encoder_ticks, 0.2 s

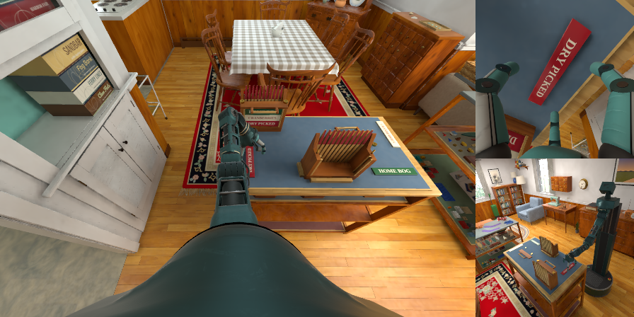R joints -5 49 51 -46 -101 -94, 623 -47 935, 0 -9 -100, 0 100 -9, 127, tips 0 -72 153, 62 36 153, -62 36 153. Torso joints 708. Base. Camera 103 1 1594, 59 1 -81, 1 -100 0
1996,2608,2629,1527,903,977,127,0,-72,153,62,36,153,-62,36,153,708,0,0,2048

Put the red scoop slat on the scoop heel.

1996,2608,2623,1528,908,982,111,0,-67,153,53,31,153,-52,30,153,708,0,0,2048
